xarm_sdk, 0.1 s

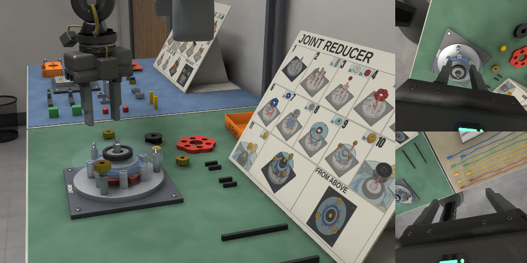R 517 -349 370, 0 0 -100, 0 -100 0, 110. L 441 195 126, 0 0 -100, 89 45 0, 41. Base. Camera 479 -656 398, 15 93 -34, 99 -16 1
right.set_servo_cartesian([517.0, -349.4, 370.2, 179.9, 0.0, 0.0])
right.set_gripper_position(850)
left.set_servo_cartesian([441.1, 195.3, 125.6, 179.9, 0.0, 117.0])
left.set_gripper_position(319)
base.move(0.0, 0.0, 0.0)

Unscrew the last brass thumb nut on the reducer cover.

right.set_servo_cartesian([516.9, -350.2, 370.1, 180.0, 0.0, 0.0])
left.set_servo_cartesian([440.8, 148.7, 126.5, 179.9, 0.0, 93.0])
